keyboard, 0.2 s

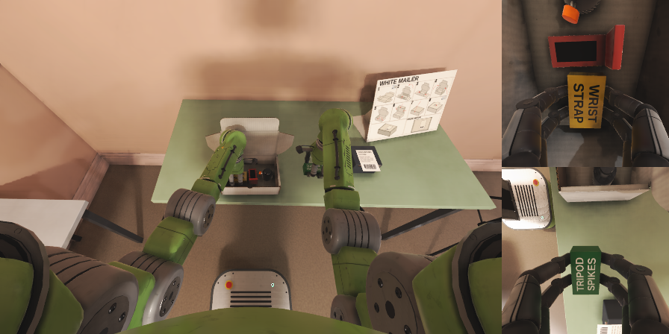R 245 664 417, 0 100 0, 0 0 100, 34, tips 18 -24 146, 18 26 146, -18 25 146, -18 -25 146. L -64 792 454, 0 100 0, 0 0 -100, 43, tips 18 30 146, 18 -29 146, -18 -29 146, -18 30 146. Base. Head 0 57. Camera 809, 0 84 54, 100 0 0

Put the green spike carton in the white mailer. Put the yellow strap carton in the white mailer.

R> x15 L> z6 thumb 0 20 4 index 0 -25 7 middle 0 -27 7 ring 0 28 7
